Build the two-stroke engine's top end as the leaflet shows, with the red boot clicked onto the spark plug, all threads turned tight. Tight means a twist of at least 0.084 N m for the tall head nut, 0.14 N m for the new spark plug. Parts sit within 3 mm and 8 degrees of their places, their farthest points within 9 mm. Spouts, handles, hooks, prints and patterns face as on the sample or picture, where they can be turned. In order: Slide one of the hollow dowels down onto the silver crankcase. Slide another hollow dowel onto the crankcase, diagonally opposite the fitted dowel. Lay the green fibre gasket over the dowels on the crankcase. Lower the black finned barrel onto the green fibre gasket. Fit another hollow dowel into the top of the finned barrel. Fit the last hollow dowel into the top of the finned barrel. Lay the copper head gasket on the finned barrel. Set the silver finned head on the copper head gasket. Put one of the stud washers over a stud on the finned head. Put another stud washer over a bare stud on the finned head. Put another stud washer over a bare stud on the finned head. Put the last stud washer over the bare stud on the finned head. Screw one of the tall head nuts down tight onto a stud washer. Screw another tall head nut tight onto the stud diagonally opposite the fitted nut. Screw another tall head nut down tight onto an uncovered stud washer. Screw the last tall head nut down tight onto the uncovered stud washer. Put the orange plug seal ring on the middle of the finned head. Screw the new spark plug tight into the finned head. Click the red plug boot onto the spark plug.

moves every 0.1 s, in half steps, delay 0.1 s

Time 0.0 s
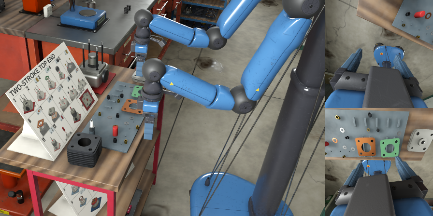C535 R492700598500600500504500600094e569661607 L504701496500600500504500600094e580667502

hold
B502501500
B506505500
B512509500
B518514500
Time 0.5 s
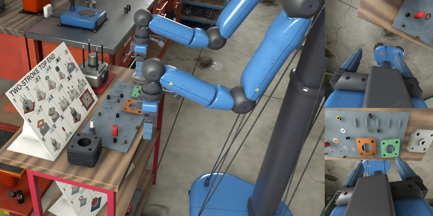C535 R491700597500600500504500600094e568661606 L503700495500600500504500600094e579667501

B523517500
B527521500
B529523500
B531524500
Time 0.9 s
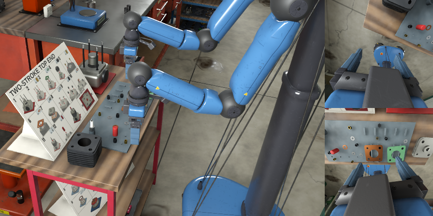C535 R479700589500600500504500600094e558661599 L492701487500600500504500600094e569667495

B532524499
B532524499
B530523500
R500500500 B528521500
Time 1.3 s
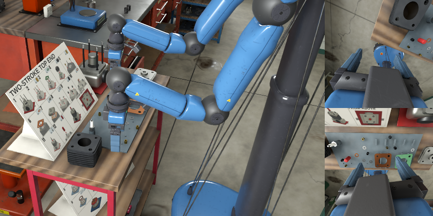C535 R465700579500600500505500600094e544661589 L477701477500600500505500600094e554667484

B525519500
B520516500
B515512500
B509507500
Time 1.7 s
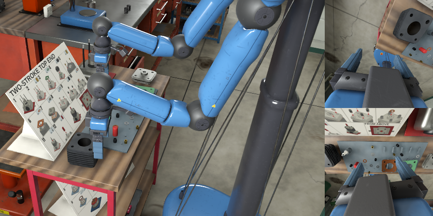C535 R454701571500600500505500600094e532661581 L466701470500600500504500600094e543667476

hold
hold
hold
hold
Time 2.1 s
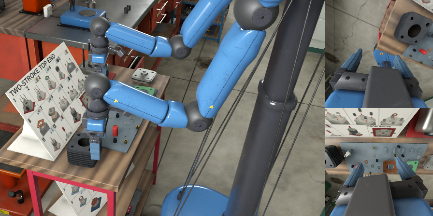C535 R453700570500600500505500600094e530661579 L465701469500600500504500600094e540667475

hold
hold
hold
hold
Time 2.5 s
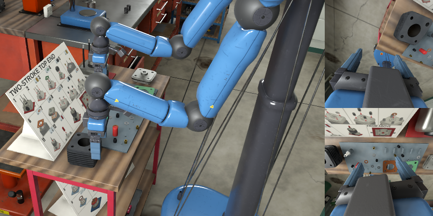C535 R453701570500600500505500600094e530661580 L465701469500600500504500600094e541667475

hold
hold
R502510496500486496460 L513502491500498502500
R499526490501468492460 L530506479500496504500
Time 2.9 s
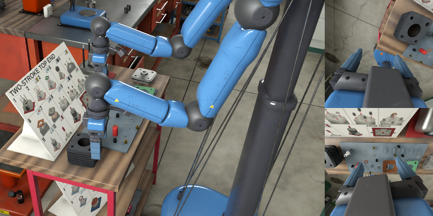C535 R453701570500600500503500600094e530661579 L465701469500600500504500600094e540667475

R498544484503444488460 L551510464500492502500
R498558480504424483500 L569514452500490500500
R498566480508412481500 L583516447500488498500
R496570480512408483460 L589516444500486496500
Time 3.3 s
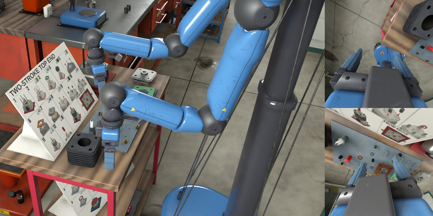C535 R452712567511599505457500590071e526658577 L478703460498600500498500600094e551670474

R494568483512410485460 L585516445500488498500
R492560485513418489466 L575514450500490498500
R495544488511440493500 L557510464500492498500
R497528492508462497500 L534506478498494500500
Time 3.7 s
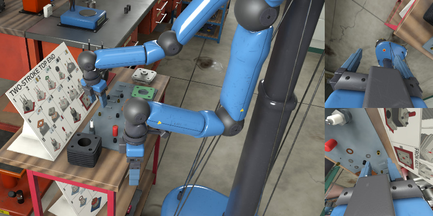C535 R451726563513596523412501547040e520654571 L495706449500600501489499599094e565671476

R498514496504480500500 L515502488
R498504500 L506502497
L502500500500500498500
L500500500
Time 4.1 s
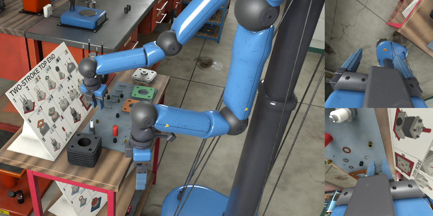C535 R451729562510596527406500535020e519653569 L498707447500600500487500599094e569671478

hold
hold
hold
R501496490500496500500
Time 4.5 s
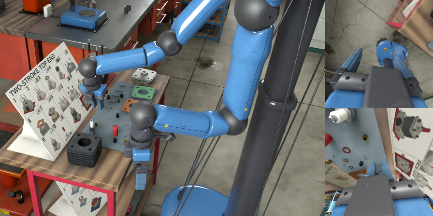C535 R451729562510596527406500535020e519653569 L498707447500600500487500599094e568671478

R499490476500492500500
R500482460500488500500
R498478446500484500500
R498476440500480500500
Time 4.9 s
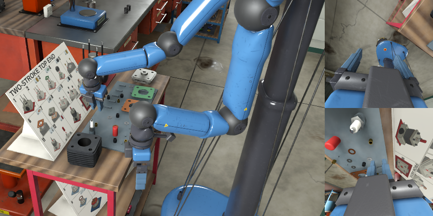C535 R451726556508596528404500528020e519652566 L498707447500600500487500599094e568671478

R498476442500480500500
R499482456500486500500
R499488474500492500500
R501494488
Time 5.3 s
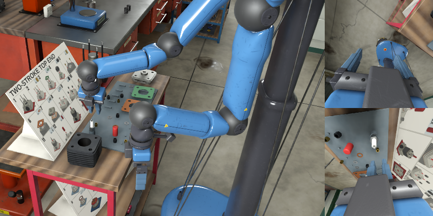C535 R450722545505596529401500516020e519651561 L498707447500600500487500599094e568671478

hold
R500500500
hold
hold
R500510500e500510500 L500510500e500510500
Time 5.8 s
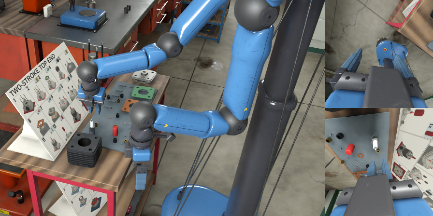C535 R450721544504596529401500515020e519650560 L498707447500600500487500599094e568671478

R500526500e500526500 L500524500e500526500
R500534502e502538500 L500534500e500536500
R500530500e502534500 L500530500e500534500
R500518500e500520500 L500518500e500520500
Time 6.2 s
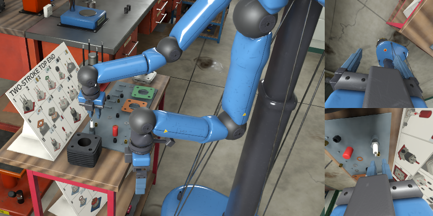C535 R450727544505596529401500515020e519655560 L498713447500600500487500599094e568676478

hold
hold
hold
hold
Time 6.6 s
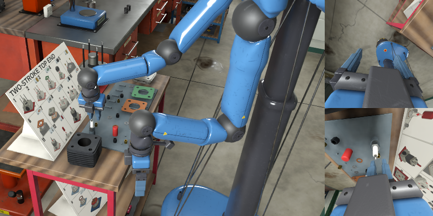C535 R450728544505596529401500515020e519657560 L498714447500600500487500599094e568678477

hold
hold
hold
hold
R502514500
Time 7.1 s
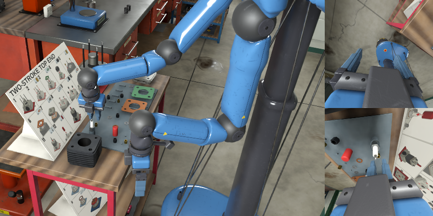C535 R450729544505596529401500515020e519657560 L498714447500600500487500599094e568678478

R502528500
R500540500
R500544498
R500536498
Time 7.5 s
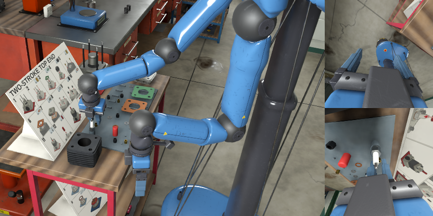C535 R450735544505596529401500515020e517656559 L498714447500600500487500599094e568678478

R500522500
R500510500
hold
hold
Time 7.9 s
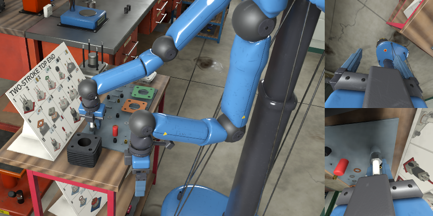C535 R450740544505596529401500515020e515653558 L498714447500600500487500599094e568678478

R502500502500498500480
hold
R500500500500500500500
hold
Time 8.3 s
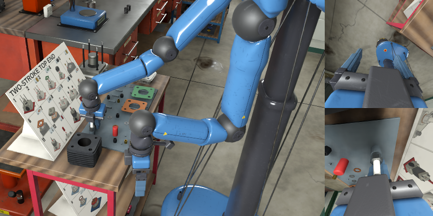C535 R450740544504596529401500515011e515654558 L498714447500600500487500599094e568678478

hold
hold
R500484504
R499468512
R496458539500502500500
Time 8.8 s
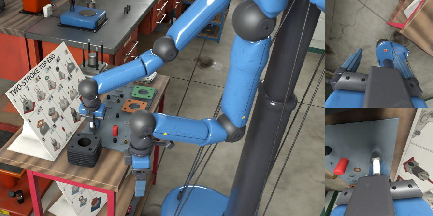C535 R450739544504596529401500515010e516655559 L498714447500600500487500599094e568678478

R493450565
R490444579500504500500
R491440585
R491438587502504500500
